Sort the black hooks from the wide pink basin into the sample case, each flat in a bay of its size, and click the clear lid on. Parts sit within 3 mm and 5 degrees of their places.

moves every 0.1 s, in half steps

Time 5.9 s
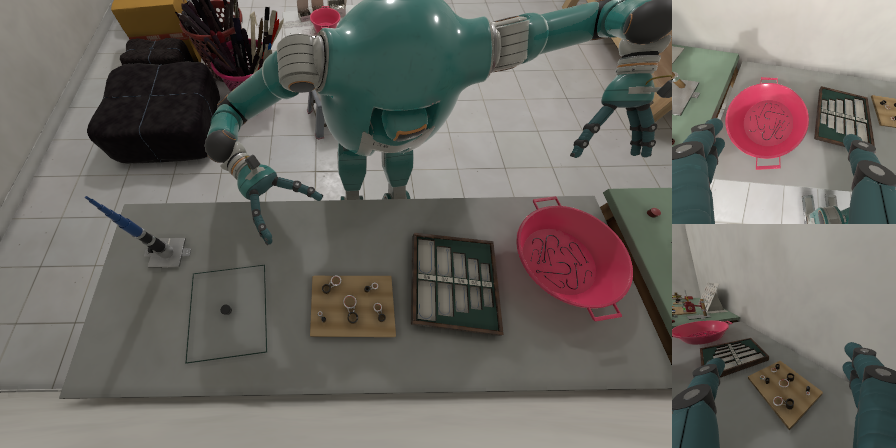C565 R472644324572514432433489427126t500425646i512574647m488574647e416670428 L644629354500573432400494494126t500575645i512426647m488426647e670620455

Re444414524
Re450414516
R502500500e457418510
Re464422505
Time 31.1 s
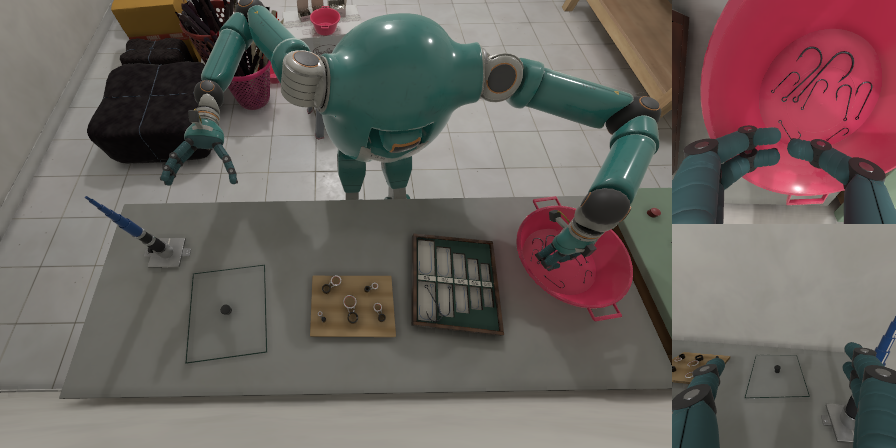C565 R416646349504514401401489495126t500425646i512574647m488574647e435630478 L641688311515598486595489528006t500512629i512489630m488489630e671634382

L592530525518484524500
L590532526516484523500
L589532526513486520500
L575528521510488514500
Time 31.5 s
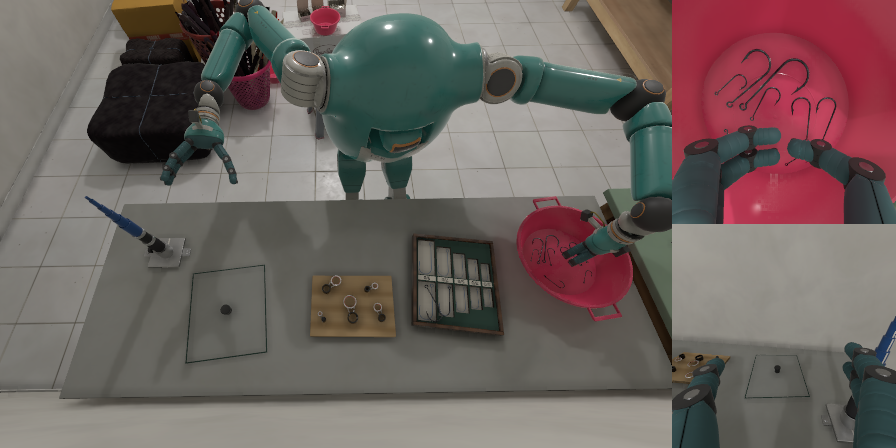C565 R416645349504514401401489495126t500425646i512574647m488574647e435630478 L661695317500600498593501538006t500512629i512489630m488489630e674630391

L553522514
L529516509
L510508506500498500500
hold
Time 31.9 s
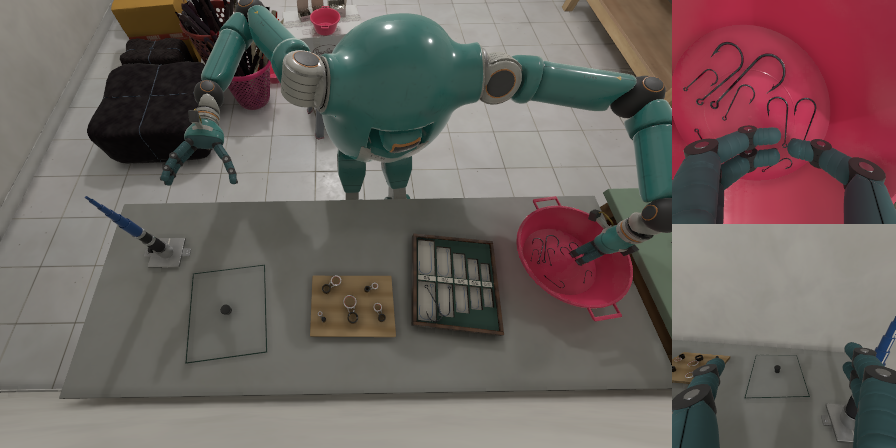C565 R416645349504514401401489495126t500425646i512574647m488574647e435630478 L666698319498600499592503540006t500512629i512489630m488489630e675630394

hold
L497512505
L495524512500502500500
L495532514
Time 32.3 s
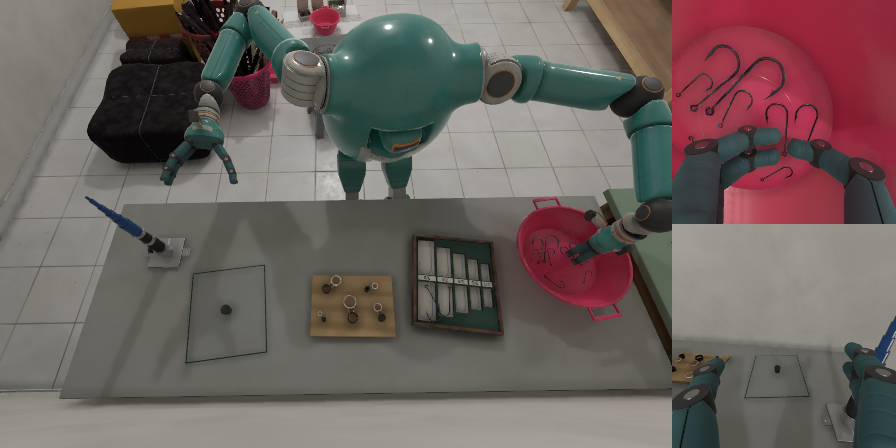C565 R416646349504514401401489495126t500425646i512574647m488574647e435630478 L666701321498600499592503539006t500512629i512489630m488489630e675630394

L496532509
L497526505
L500516500
L500508500
hold
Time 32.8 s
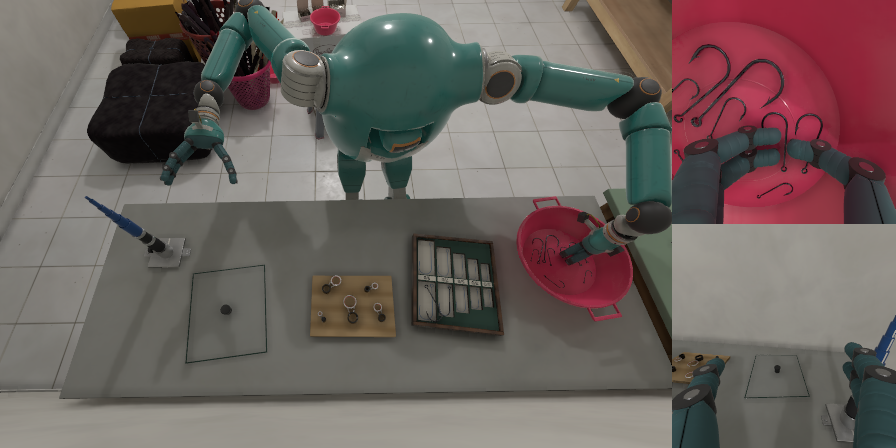C565 R416646349504514401401489495126t500425646i512574647m488574647e435630478 L665706321498600498592503539005t500512629i512489630m488489630e675632395

Li500500501
Lt500501502m500500501
Lt500497502i500503501m500504501
Lt500496501i500504501
L500508500i500505500m500505500
Lt500496500i500505500m500504500
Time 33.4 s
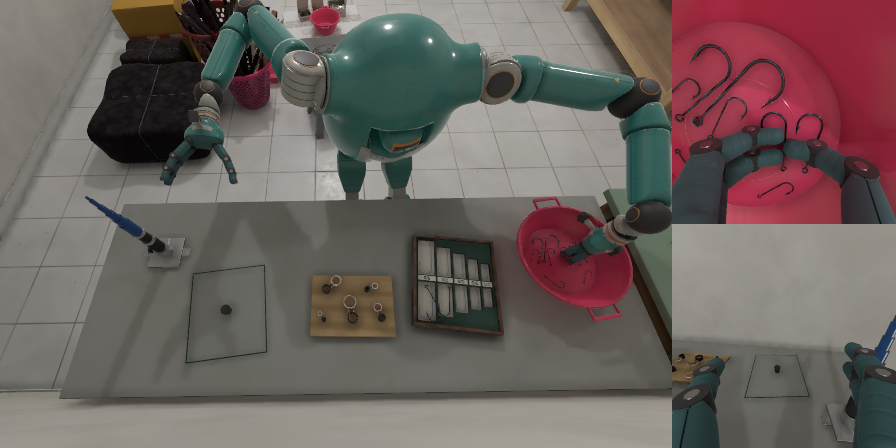C565 R416646349504514401401489495126t500425646i512574647m488574647e435630478 L665706321498600498592503539000t500508629i512493630m488493630e675632395

Lt500501500i500501500m500501500
Lt500499499i500501499m500502499
L500506502
L500496502t500498499
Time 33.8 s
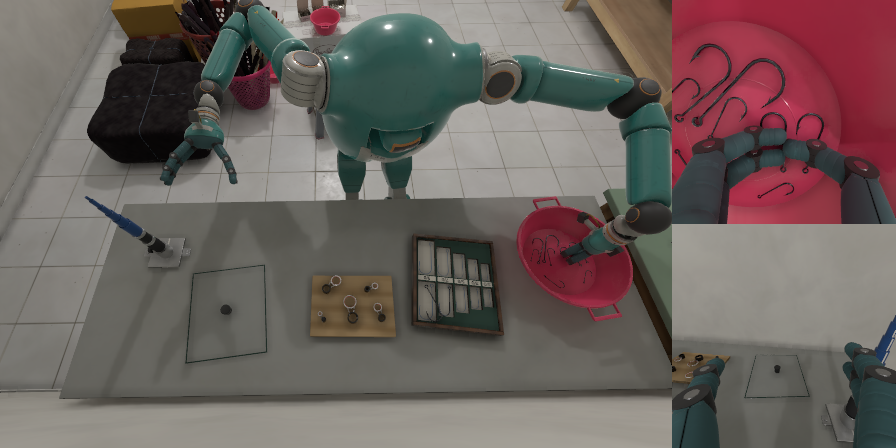C565 R416646349504514401401489495126t500425646i512574647m488574647e435630478 L665706321498600498592503539000t500508628i512494630m488494630e675632395

L500486502i500501500
L500470500
L500464498
L500476498
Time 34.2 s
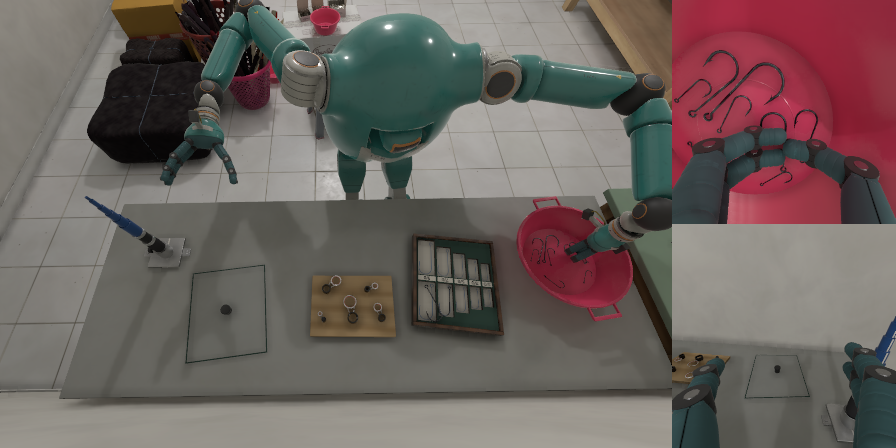C565 R416645349504514401401489495126t500425646i512574647m488574647e435630478 L665700321498600499592503540000t500508629i512494630m488494630e675629395

hold
hold
L486490495500496500500
L467480489500486498500
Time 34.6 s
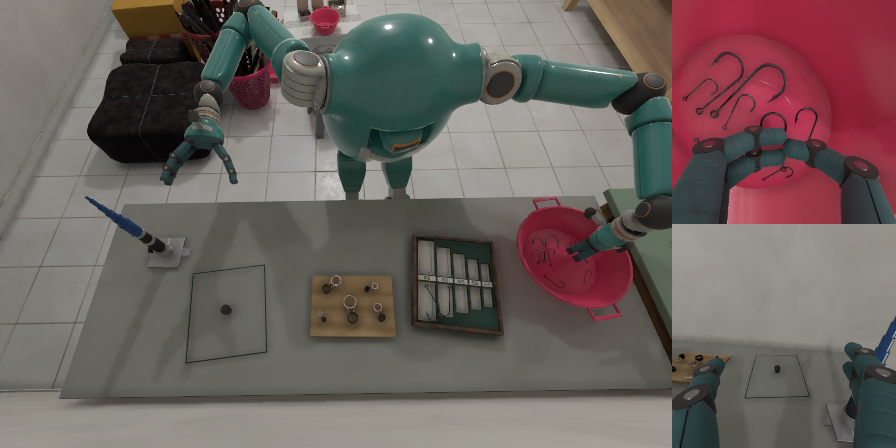C565 R416645349504514401401489495126t500425646i512574647m488574647e435630478 L664699321498600499591503541000t500508629i512494630m488494630e675629395

L442474481495462497500
L424470473489436496500e495498479
L412464470481420498500e495502479
L406464469478416503500e494514475
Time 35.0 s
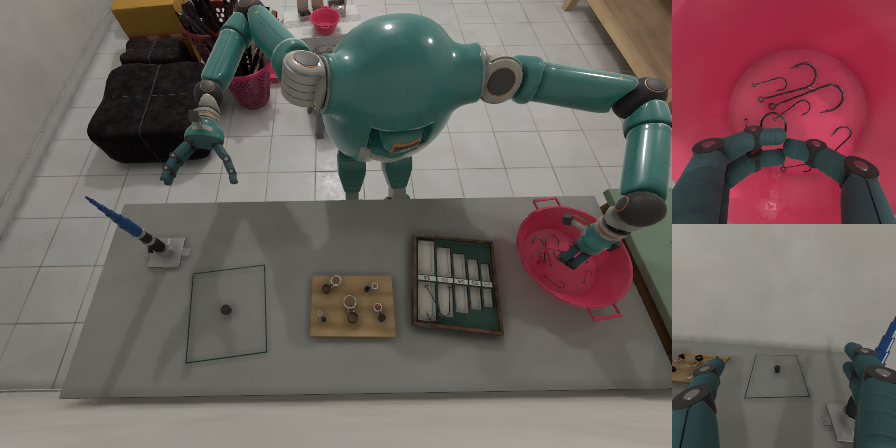C565 R416646349504514401401489495126t500425646i512574647m488574647e435630478 L648692315502599490567506574000t500508629i512494630m488494630e674629391

L404466469478414509500
L404466469479414513500
L402474468482414519500
L401484464487414524500
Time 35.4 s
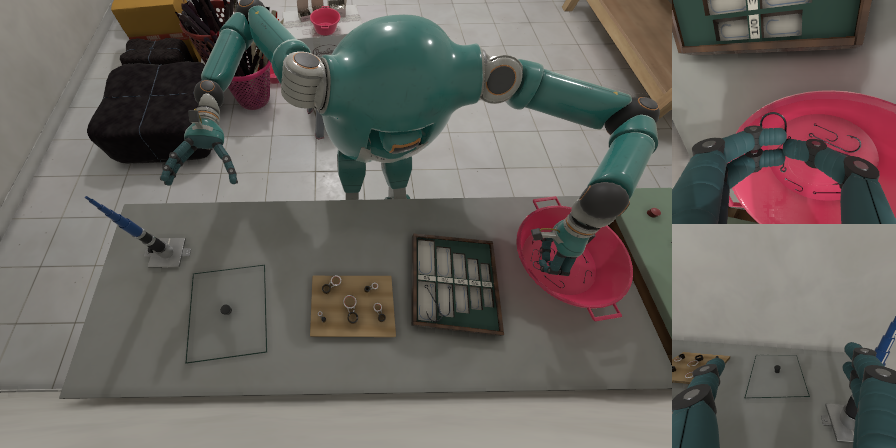C565 R416645349504514401401489495126t500425646i512574647m488574647e435630478 L627685308504597477508523597000t500508629i512494630m488494630e670636381

L401494464498414527500
L400500462507416529500
L402504462513416528500
L403514464520416522500e420530416
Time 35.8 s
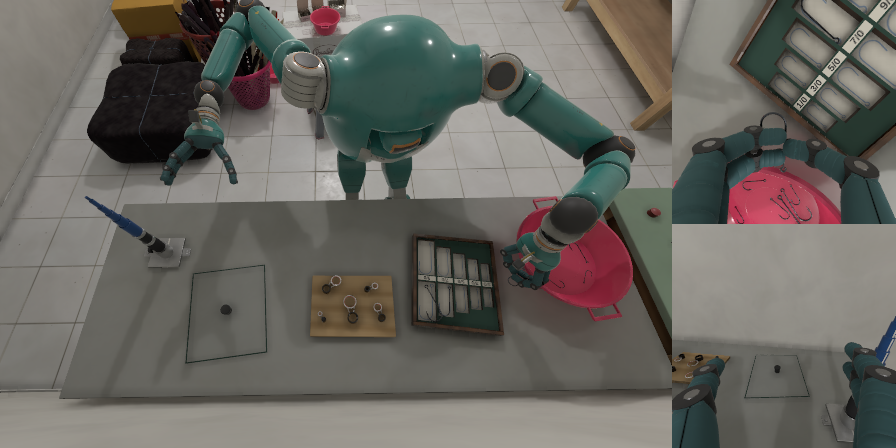C565 R416645349504514401401489495126t500425646i512574647m488574647e435630478 L608684301499598479452518586000t500508629i512494630m488494630e657647362

L405528465527416516500e417510419
L411538464528418512500e417506429
L418546468526420506500e420504439
L425546471521426501500e422508451
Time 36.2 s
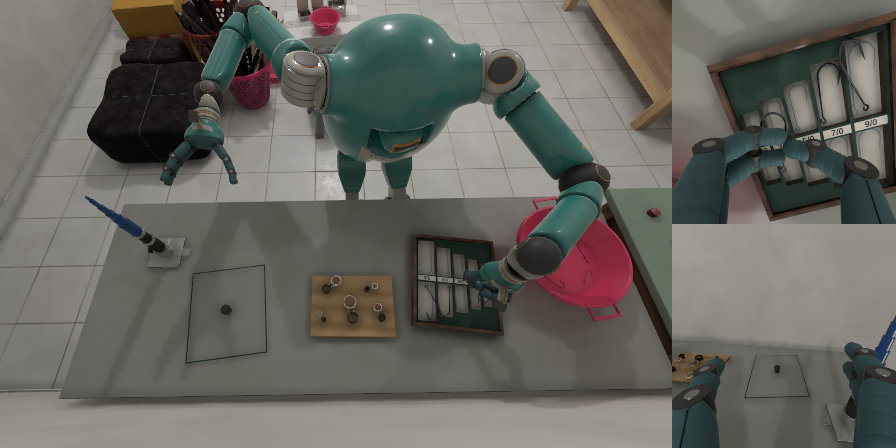C565 R416646349504514401401489495126t500425646i512574647m488574647e435630478 L585692293496600500406496535000t500508629i512494630m488494630e639649346

L443540479513448501500e444514470
L467532489504474501500
L486516495500490500500
L498506499
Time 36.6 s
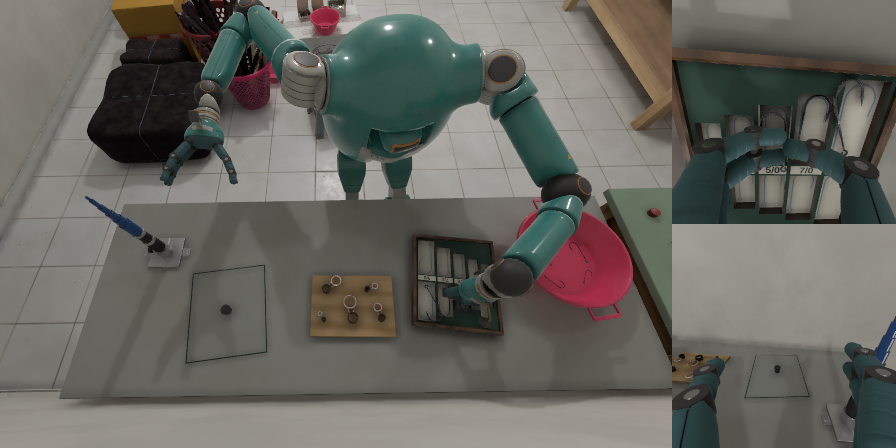C565 R416646349504514401401489495126t500425646i512574647m488574647e435630478 L576699290495600505401495510000t500508629i512494630m488494630e630652341

hold
hold
L502504500
L502510501
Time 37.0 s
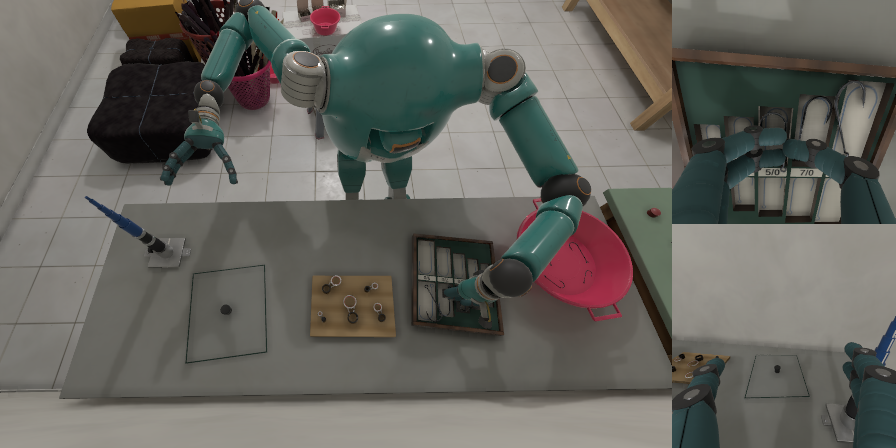C565 R416645349504514401401489495126t500425646i512574647m488574647e435630478 L577700290495600505401495509000t500508629i512494630m488494630e630652341

L500512502
L500510500
L500506500
hold
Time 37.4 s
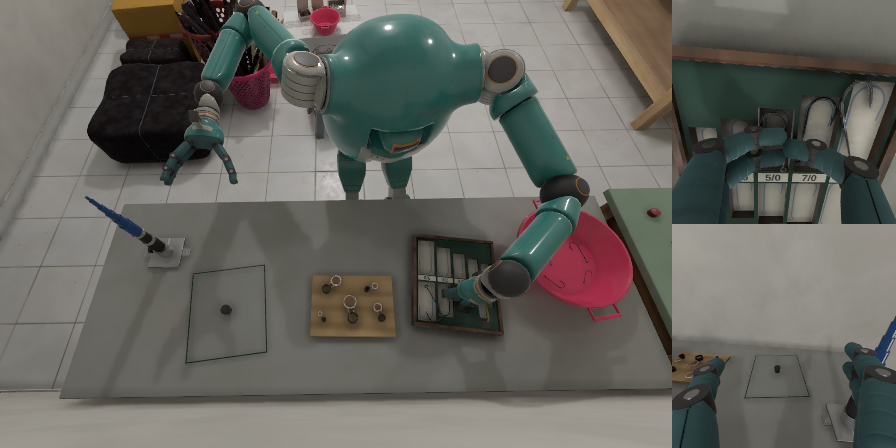C565 R416645349504514401401489495126t500425646i512574647m488574647e435630478 L577702290495600505401495509000t500508629i512494630m488494630e630653342

hold
Lm500501500
Lt500499500
Lt500501500i500499500m500499500
Lt500503500i500498500m500498500
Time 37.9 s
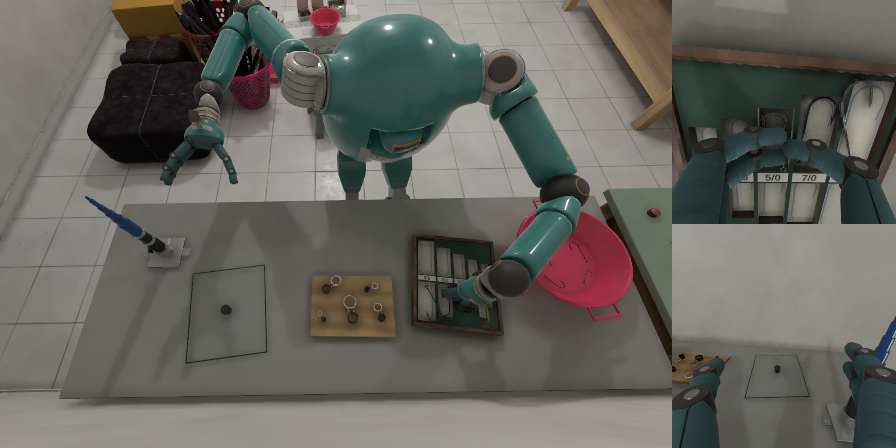C565 R416645349504514401401489495126t500425646i512574647m488574647e435630478 L577702290495600505401495509000t500508629i512494630m488494630e630653342

Lt500504500i500496500m500496500
Lt500503500i500496500m500496500
hold
hold
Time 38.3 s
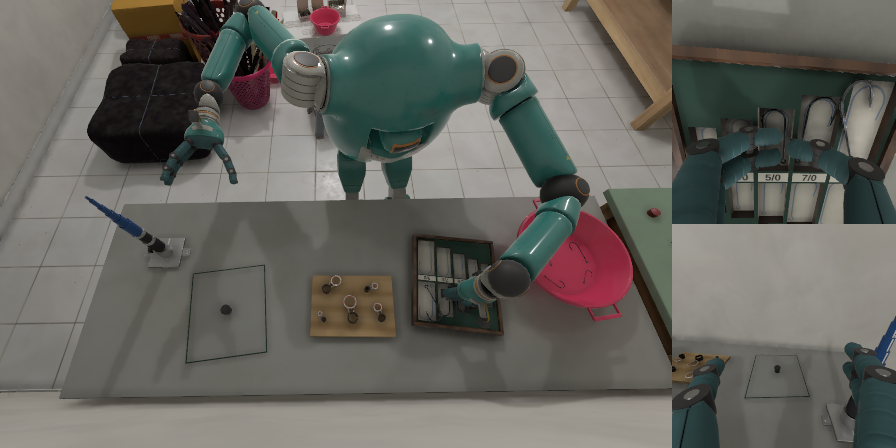C565 R416645349504514401401489495126t500425646i512574647m488574647e435630478 L577702290495600505401495509004t500511629i512490630m488490630e630653342

L500498500500502500500t500501501i500499501
L506484501500506500500
L517470502498514500500
L536462506494540499500
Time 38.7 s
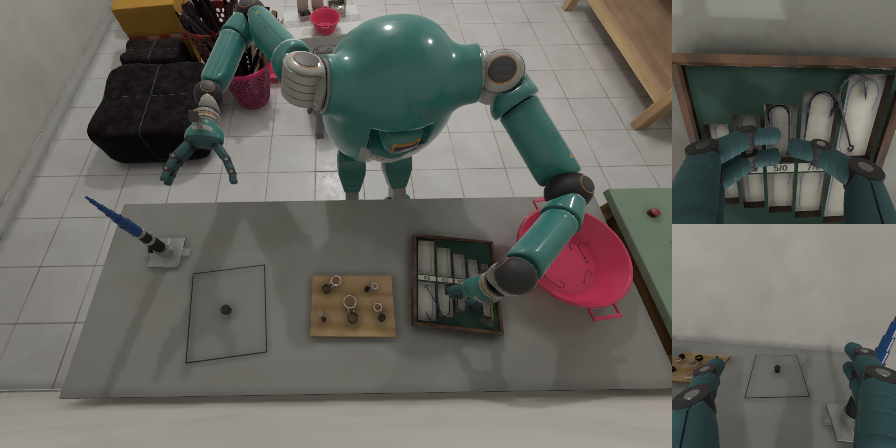C565 R416646349504514401401489495126t500425646i512574647m488574647e435630478 L579697290495600504402495519006t500512630i512489631m488490630e631651342

L558462511488566501500
L571464514485580499500
L577470514485584497500m500499501
L579472514484588494500
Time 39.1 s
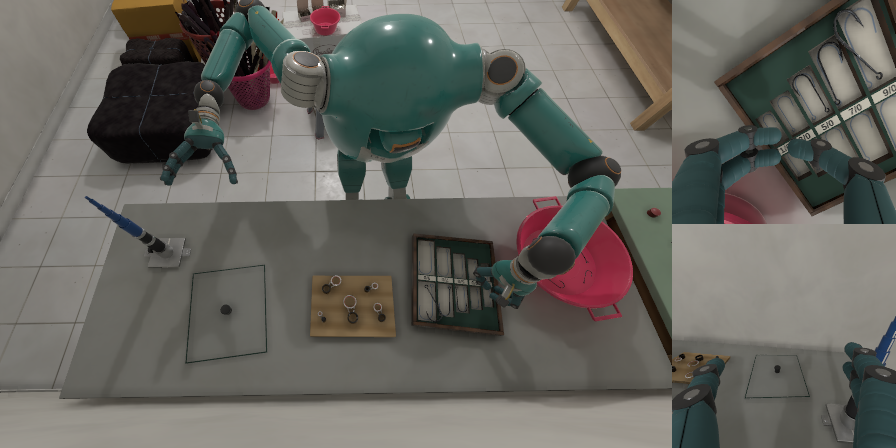C565 R416646349504514401401489495126t500425646i512574647m488574647e435630478 L595690293496600494430501572006t500512630i512489631m488489630e645646349

L580472516486588491500
L582480515489588488500e557464550
L583486513493588487500
L586494514497588488500
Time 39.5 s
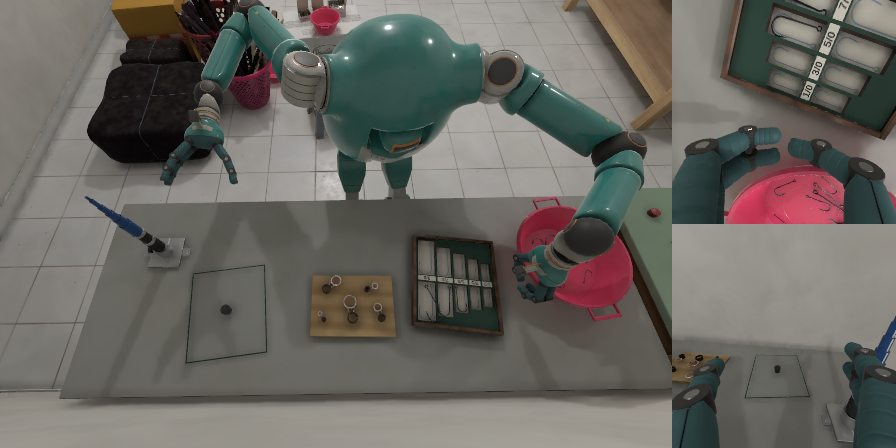C565 R416645349504514401401489495126t500425646i512574647m488574647e435630478 L613686296499599488490512599006t500512630i512489631m488489631e658639361

L586500514501590487500
L585504512505590488500
L585508512508588490500
L583520513509588494500
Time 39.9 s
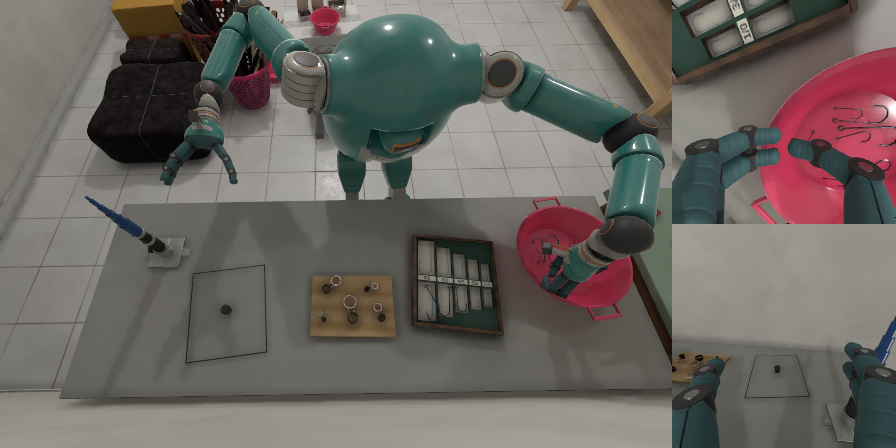C565 R416646349504514401401489495126t500425646i512574647m488574647e435630478 L633687299500600492554506584006t500512630i512489631m488489631e665635370

L581530511509588496500
L574536509508586498500
L564540509506578501500
L549536507502554500500e508498515
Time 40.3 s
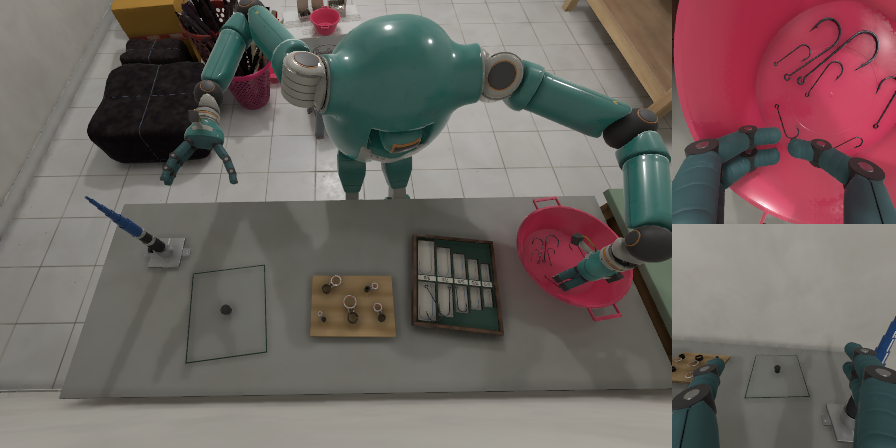C565 R416646349504514401401489495126t500425646i512574647m488574647e435630478 L648695302497600499592503539006t500512630i512489631m488489631e667635375

L534528506500528498500
L515514503500512498500
L504504501
L500500500
hold
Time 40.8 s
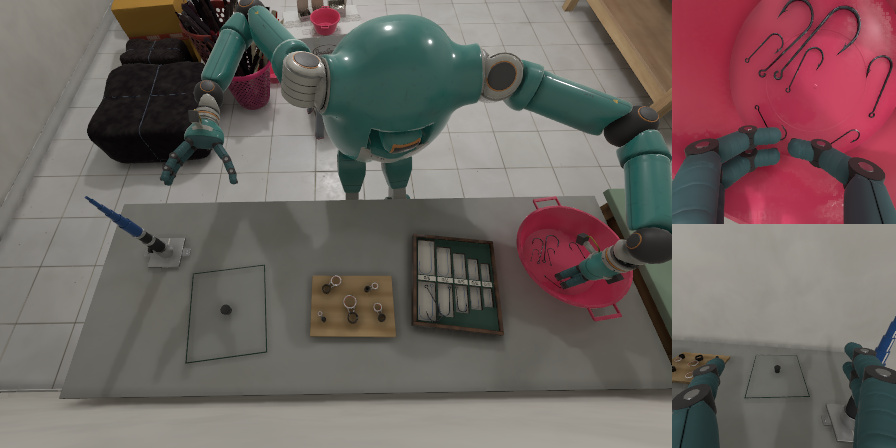C565 R416645349504514401401489495126t500425646i512574647m488574647e435630478 L651698302498600499595502531006t500512630i512489631m488489631e668635376

L498502500
L497510505500496500500
L495520512500494502500
L495528514500492500500
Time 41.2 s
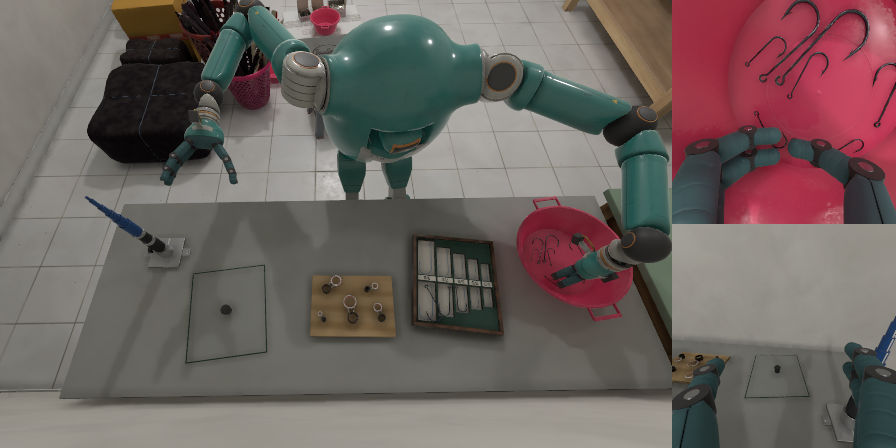C565 R416646349504514401401489495126t500425646i512574647m488574647e435630478 L650701304498600499594503534006t500512630i512489631m488489631e669636377

L495532512500490500500
L496526507
L499516502
L508508506
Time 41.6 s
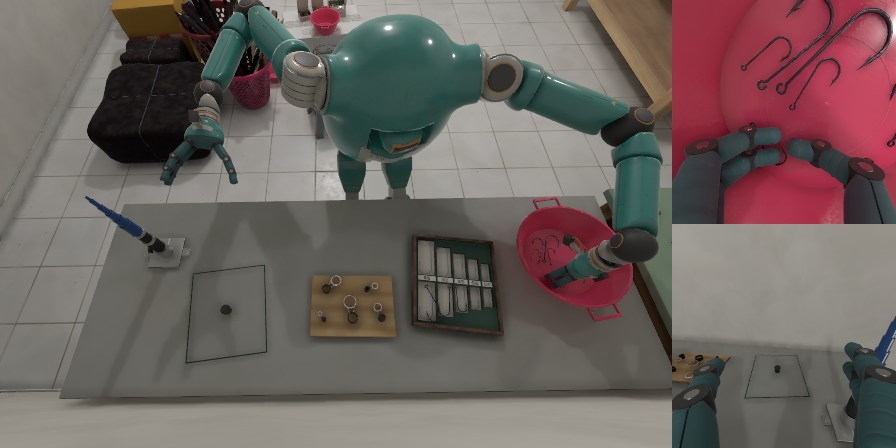C565 R416645349504514401401489495126t500425646i512574647m488574647e435630478 L650705305498600499593502537006t500512629i512489631m488489631e669637378

L515504511
L520504516
L522504515
L522504515
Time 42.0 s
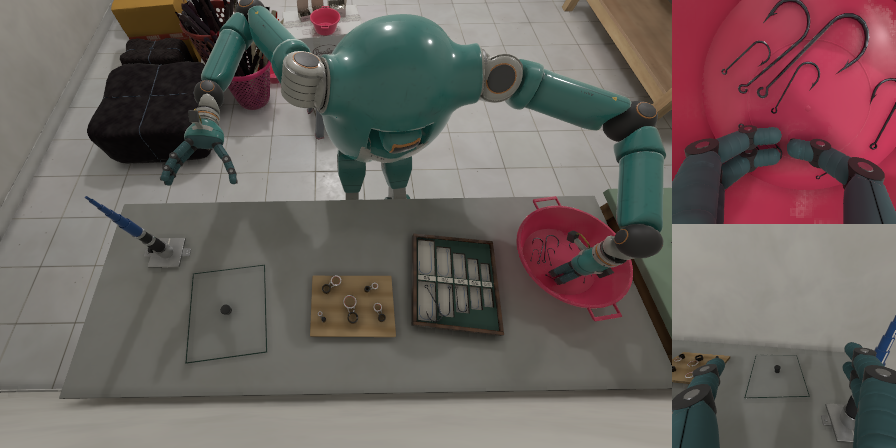C565 R416646349504514401401489495126t500425646i512574647m488574647e435630478 L654705308498600498593503537005t500512629i512489631m488489631e670636381

L523504517
L520504516m500500499
L518502514
L510490508500496500500t500501501
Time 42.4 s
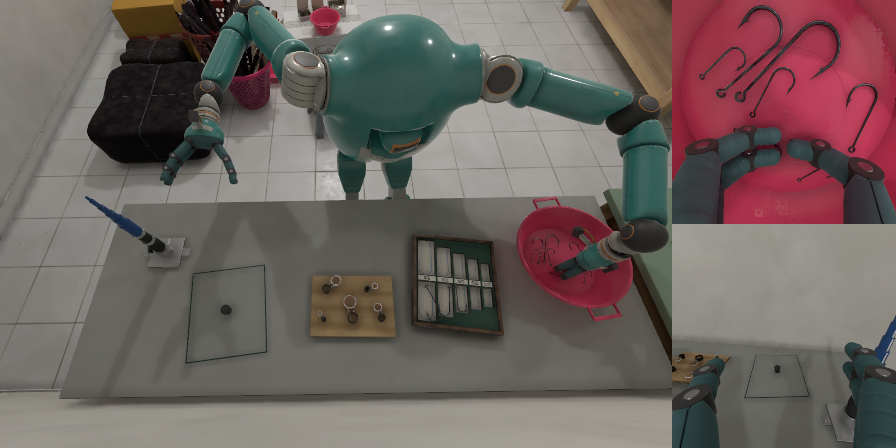C565 R416646349504514401401489495126t500425646i512574647m488574647e435630478 L658705311498600499593502538005t500512629i512489631m488489630e672634384

L502478500500492500500
L498474490500482500500m500500501
L497478486500470500500
L495482487500466500500
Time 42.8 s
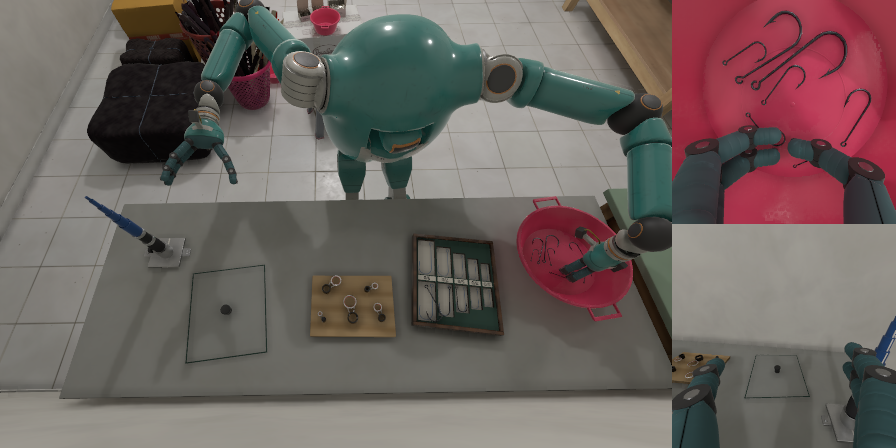C565 R416645349504514401401489495126t500425646i512574647m488574647e435630478 L657700309498600498585503553006t500512630i512489631m488489631e671633384

L495484487500466500500
L494488485502464500500
L496492482500466500500
L496496484500474500500
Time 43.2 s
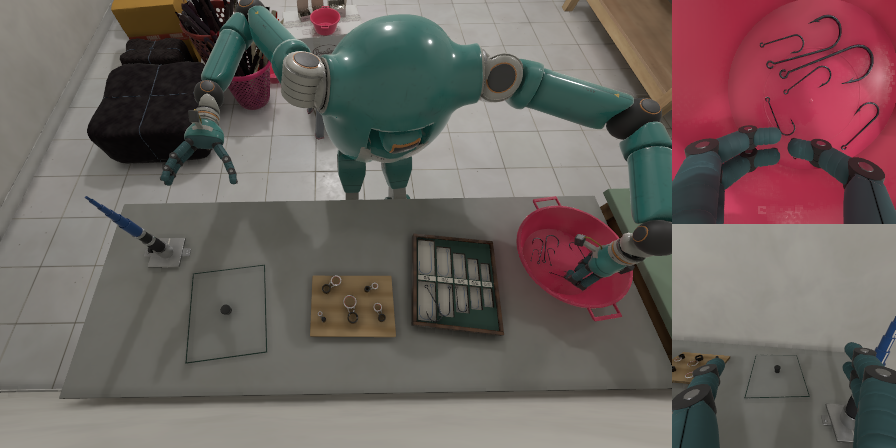C565 R416646349504514401401489495126t500425646i512574647m488574647e435630478 L656698306499600498569502573006t500512630i512489631m488489631e670634381

L495498487500482500500
L496500493500490500500
hold
hold
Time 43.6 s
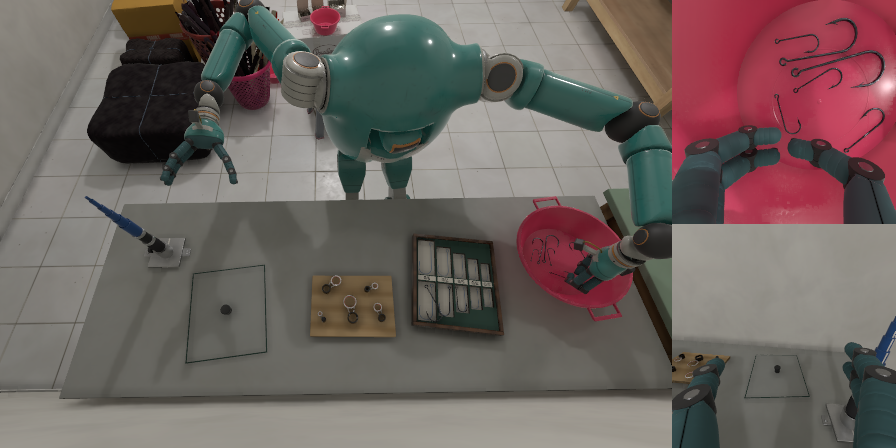C565 R416645349504514401401489495126t500425646i512574647m488574647e435630478 L656698304499600498564502577006t500512630i512489631m488489631e670635379

L496506501500492500500
L489514505500482500500
L485520506500474500500
L485522506500468500500
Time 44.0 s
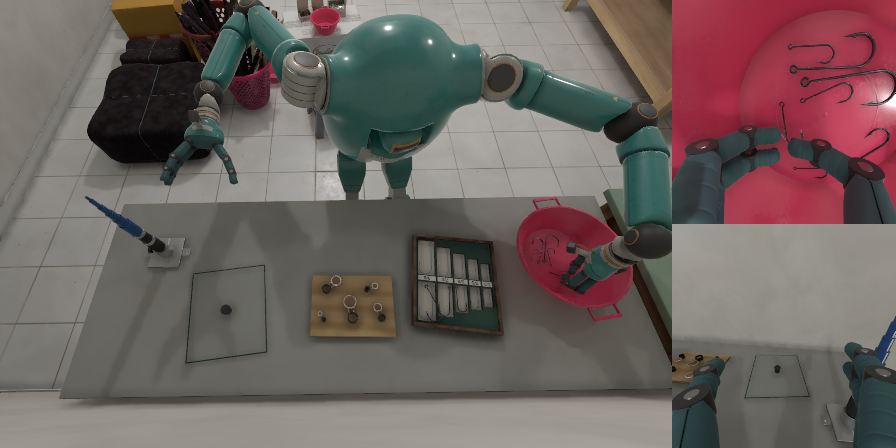C565 R416645349504514401401489495126t500425646i512574647m488574647e435630478 L653701305499600498551502586006t500512630i512489631m488489631e670636379

L487524505500470500500
L491524504500476500500
L496522501
L500516500500496500500e500500498
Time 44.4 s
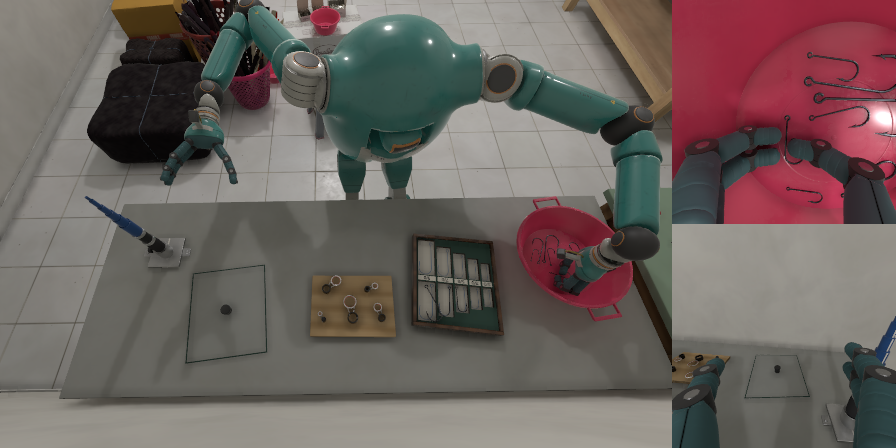C565 R416645349504514401401489495126t500425646i512574647m488574647e435630478 L652705306499600498539502592006t500512629i512489631m488489631e669638379

L500510500
hold
hold
Lt500496500i500505500m500505500
hold
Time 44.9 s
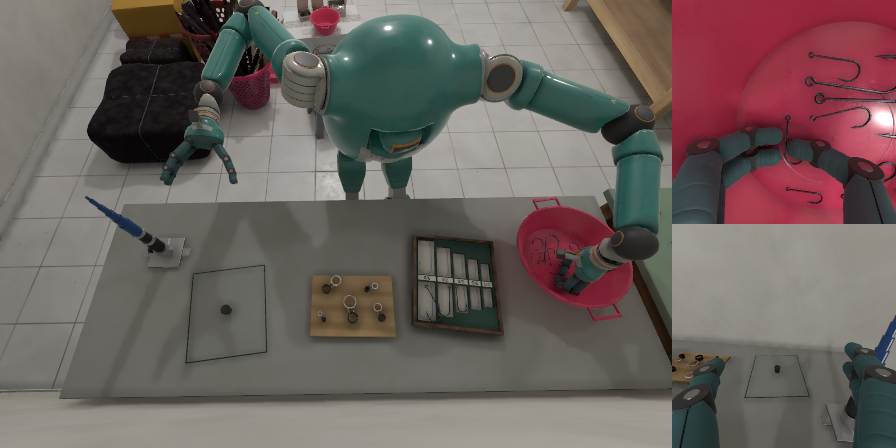C565 R416646349504514401401489495126t500425646i512574647m488574647e435630478 L652706306500600497538503592002t500510629i512491630m488491630e669637379

Lm500505500
Lt500497501i500503501m500504501
Lt500497501i500502501m500502501
Lt500501500i500501500m500500499
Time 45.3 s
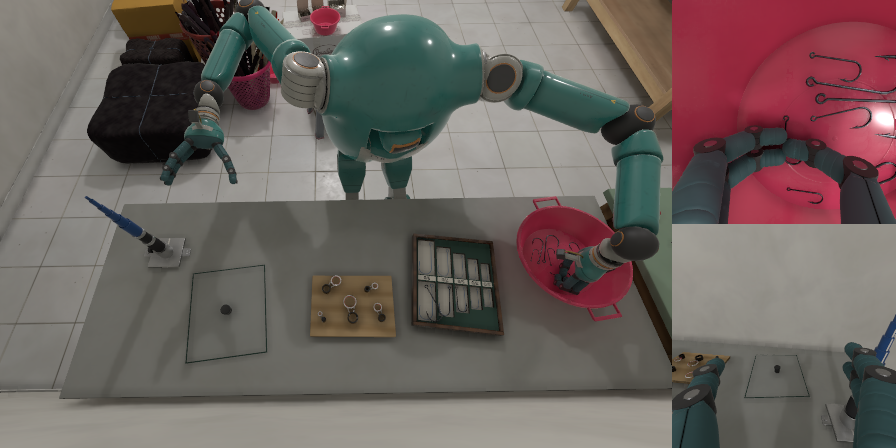C565 R416646349504514401401489495126t500425646i512574647m488574647e435630478 L652705306500600497538503592000t500507629i512494631m488495631e669637379

Lt500499499i500501499m500501499
hold
L500502502t500498499i500502499m500502499
L500490502i500502500m500502500
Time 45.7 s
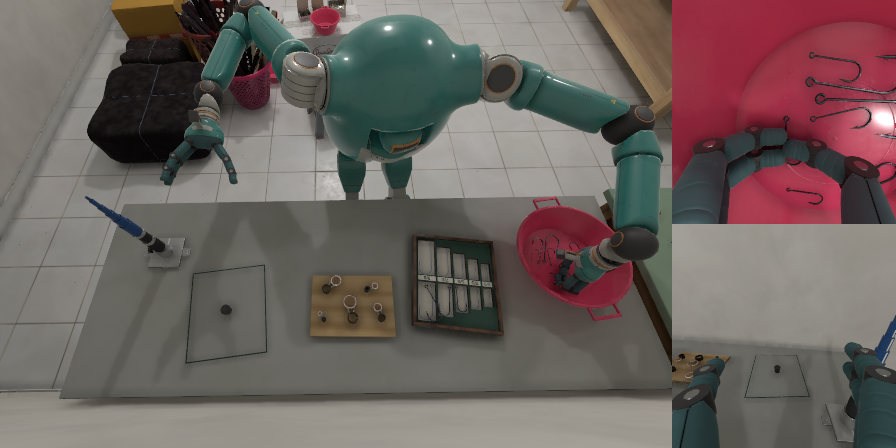C565 R416646349504514401401489495126t500425646i512574647m488574647e435630478 L652706306500600498538502592000t500508628i512495630m488495630e669637379

L500476502
L500464500
L500470500
L502486500
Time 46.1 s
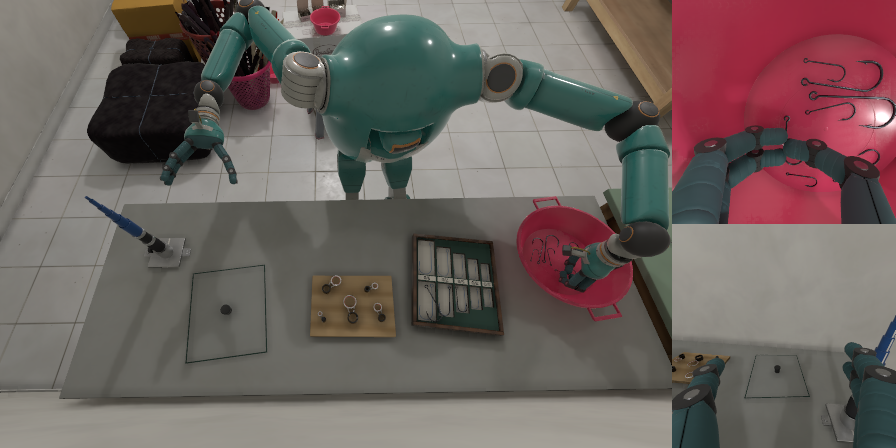C565 R416645349504514401401489495126t500425646i512574647m488574647e435630478 L652700306499600498538502592000t500508629i512495630m488495630e670635380

L502496500
hold
hold
L489490496500502500500
L474478494500508500500
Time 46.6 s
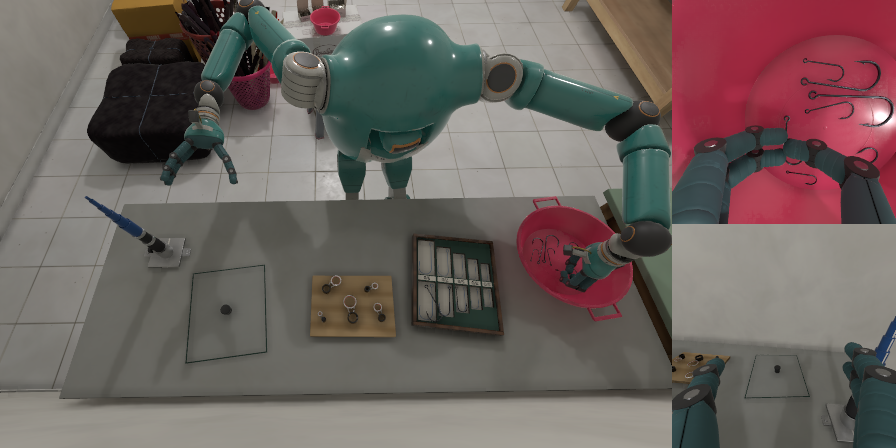C565 R416645349504514401401489495126t500425646i512574647m488574647e435630478 L651698306499600498539502592000t500508629i512495630m488495630e670634379

L450464489496524499500
L431454486491540498500
L417452481489550498500
L407456481489554496500
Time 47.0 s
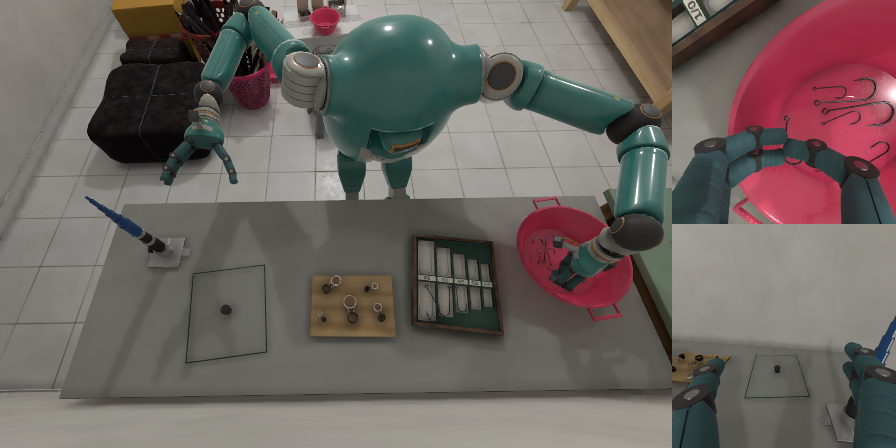C565 R416645349504514401401489495126t500425646i512574647m488574647e435630478 L637689302499600492562506578000t500508629i512495630m488495630e668634375

L400470479489556498500e475504457
L398484477494556499500e467508446
L395496476500556502500
L395506474505556503500
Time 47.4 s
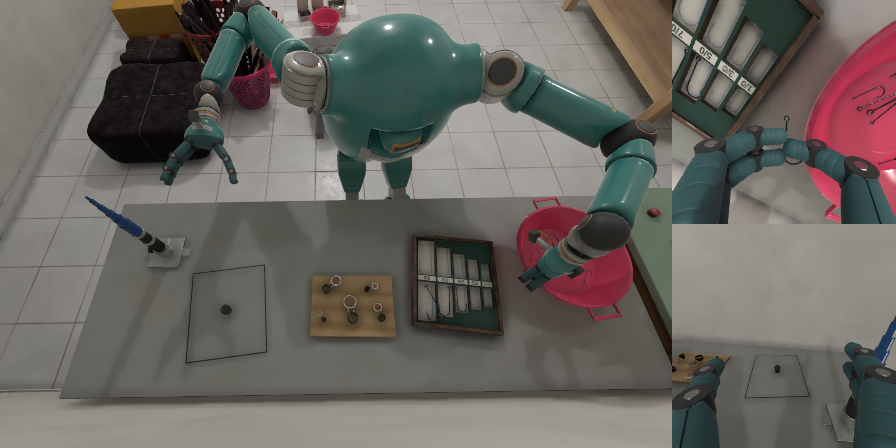C565 R416646349504514401401489495126t500425646i512574647m488574647e435630478 L614685297496599489589509545000t500508629i512495630m488495630e661636364

L399518475509556504500
L406532475512554505500
L417546479511552504500
L430552482509546504500
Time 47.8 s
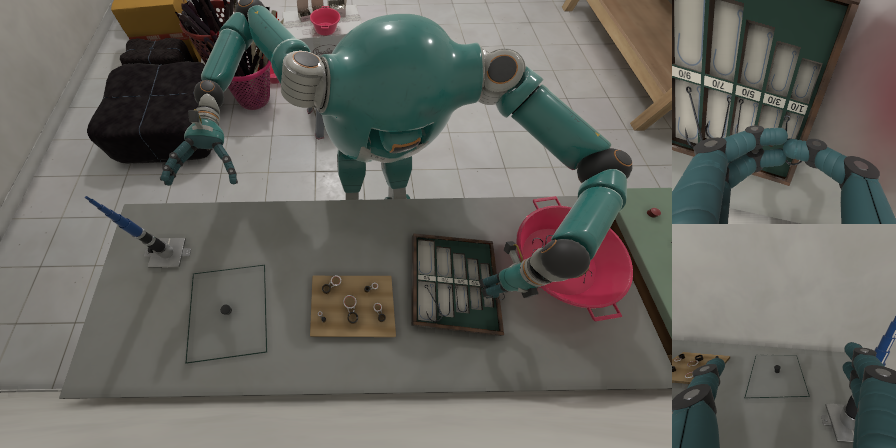C565 R416646349504514401401489495126t500425646i512574647m488574647e435630478 L595690293490600499599510511000t500508629i512495630m488495630e646643349

L452544489505530503500
L472534494500514502500
L487518499
L498506499500500500500
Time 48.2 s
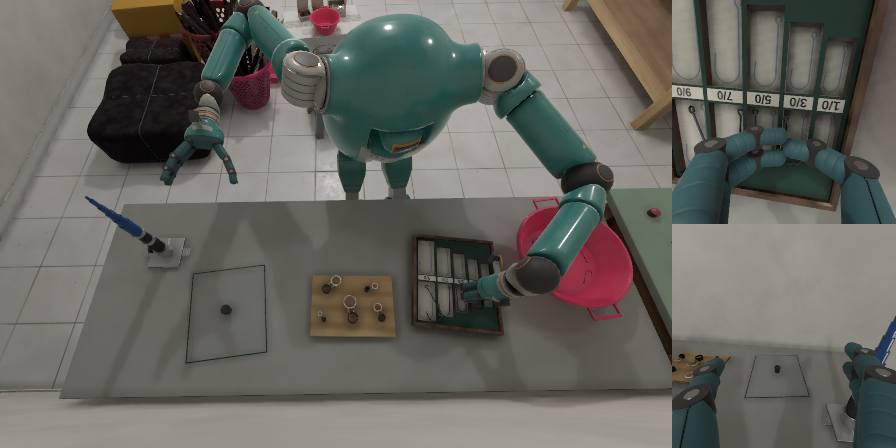C565 R416645349504514401401489495126t500425646i512574647m488574647e435630478 L586699291489599504599511491000t500508629i512495630m488495630e640647346

hold
L500500500
hold
L500504500
L500508498
